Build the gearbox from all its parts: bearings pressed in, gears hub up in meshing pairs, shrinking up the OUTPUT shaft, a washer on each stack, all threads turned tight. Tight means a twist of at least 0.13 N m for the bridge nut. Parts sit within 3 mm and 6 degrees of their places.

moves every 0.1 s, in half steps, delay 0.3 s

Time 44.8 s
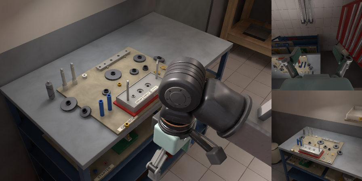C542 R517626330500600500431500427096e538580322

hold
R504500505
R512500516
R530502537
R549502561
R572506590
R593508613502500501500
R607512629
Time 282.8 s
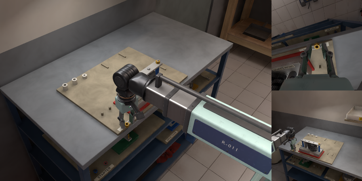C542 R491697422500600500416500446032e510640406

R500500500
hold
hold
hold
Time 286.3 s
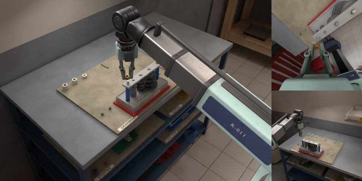C542 R491654447500600500596500528016e508604429

hold
hold
hold
hold
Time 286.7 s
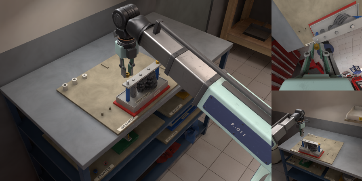C542 R491655449500600500589500546016e508604431

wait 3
R500502500500498500500
R500508500
R500512500
R502514501
R502514501
R502514501
R502516501
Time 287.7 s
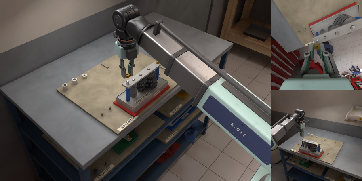C542 R491656449500600500589500546016e508605431

R500516500
R500516500
R500514500
R500514500
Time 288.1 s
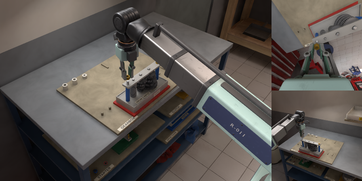C542 R492658449500600500589500547016e508607431

R500516500
R500516500
R500516500
R500514500
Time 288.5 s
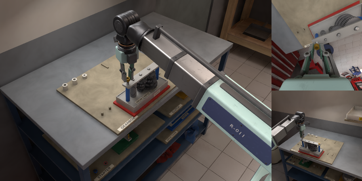C542 R492660449500600500589500547016e508609431

hold
hold
R500502500
hold
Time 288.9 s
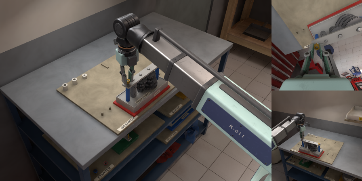C542 R492663450500600500589499546016e508611431

hold
R500502500500526500500
R500502500500554500500
R500502500500590500500
R500502500500618500500
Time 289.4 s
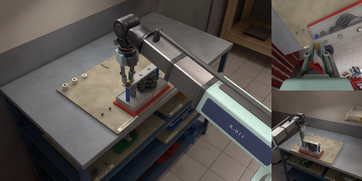C542 R492664450500600500589500547016e508612431

R500502500500636500500
R500502500500644500500
R500502500500646500500
R500502500502646501500
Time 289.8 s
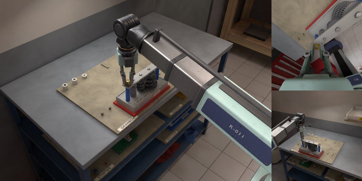C542 R492664450500600500600500508016e508612431

R500502500502648501500
R500502500502648501500
R500502500500648500500
R500502500500648500500
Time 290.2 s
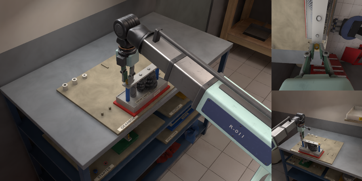C542 R492664449500600500575500434016e508612432

R500502500500648500500
R500502500502648501500
R501502498502646501500
R501502498502646501500
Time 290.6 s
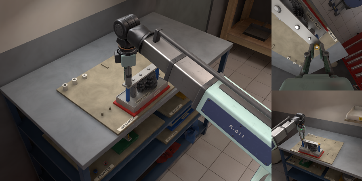C542 R492664449500600500504500400016e508612431

R500502500500646500500
R500502500500648500500
R500502500500648500500
R500502500500648500500
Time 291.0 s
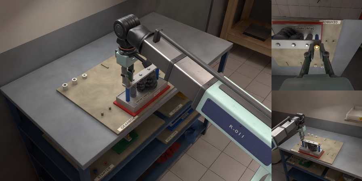C542 R492664449500600500430500429016e509612431

R500502500500648500500
R500502500500648500500
R500502500502648501500
R500502500502648501500
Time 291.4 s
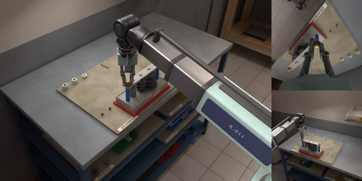C542 R492664449500600500400500502016e508612431

R500502500502646501500
R500502500500646500500
R500502500500648500500
R500502500500644500500
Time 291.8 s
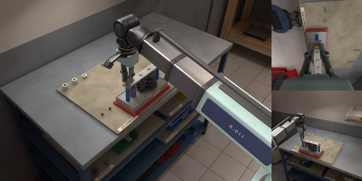C542 R492664449500600500433500575016e508612431

R500502500502628501500
R500502500502604501500
R500502500500568500500
hold
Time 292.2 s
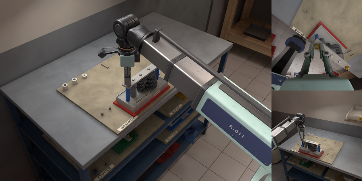C542 R492664449500600500508500600016e508612432

hold
hold
hold
hold
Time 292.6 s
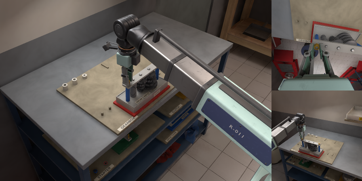C542 R492664449500600500551500586016e508612432

R500502500500500500510
R500502500500500500508
hold
hold
R500498500500492500500
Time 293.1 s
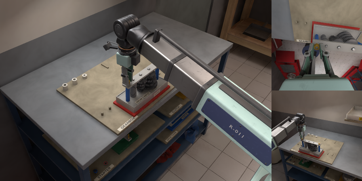C542 R492664449500600500553500585016e508612432

R500498500500478500500
R500496500500462500500
R500498500500444500500
R500498500500422500500
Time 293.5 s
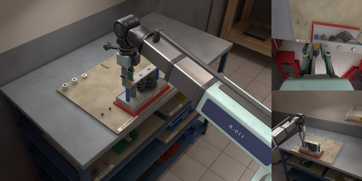C542 R492664449500600500553500585024e508612431

R500500500500398500500
R500500500500378500500
R500500500500366500500
R500500500500362500500
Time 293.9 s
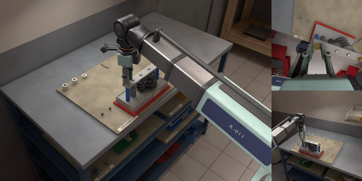C542 R492664449500600500528500596024e508612431

R500500500500360500500
R500500500500358500500
R500500500500358500500
R500500500500358500500
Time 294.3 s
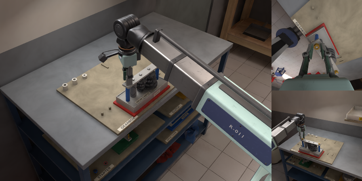C542 R492664449500600500459500591024e508612431

R500500500500360500500
R500500500500360500500
R500500500500360500500
R500500500501358498500
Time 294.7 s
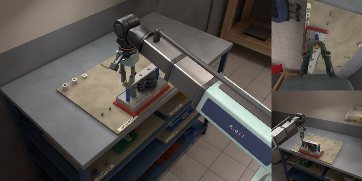C542 R492664449500600500407500536024e509612431

R500500500501358498500
R500500500501358498500
R500500500500360500500
R500500500498360499500
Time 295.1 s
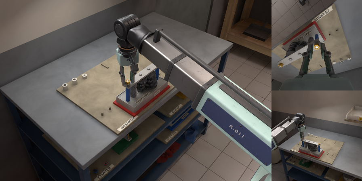C542 R492664449500600500408500460024e509612431

R500500500498360499500
R500500500500358500500
R500500500500358500500
R500500500500358500500
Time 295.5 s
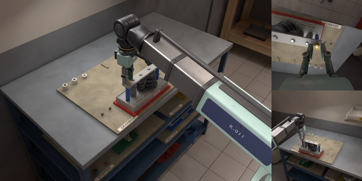C542 R492664449500600500463500407024e509612431

R500500500500360500500
R500500500500360500500
R500500500500360500500
R500500500500370500500
